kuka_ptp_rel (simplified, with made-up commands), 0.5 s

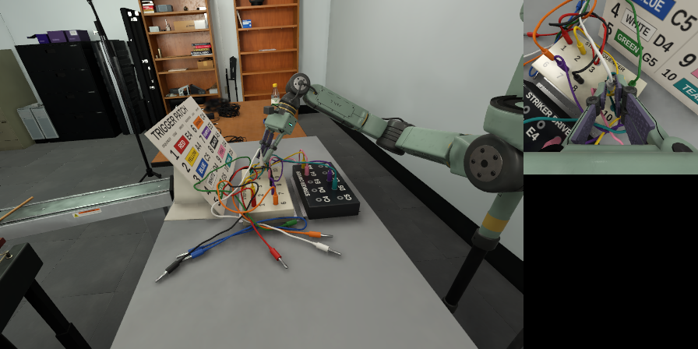R joints 77 74 -60 92 -79 90 -41, 748 -204 112, 37 52 -77, 82 -57 1, 13. Torso joints 601. Base. Camera 579 494 447, 22 -84 -49, -97 -22 -6

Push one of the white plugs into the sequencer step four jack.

PTP_REL {A1 -1.62, A2 -0.34, A3 0.19, A4 0.32, A5 -1.09, A6 -0.49, A7 1.43}
GRIP(0.0)
SET_torso({t1 -1.6})
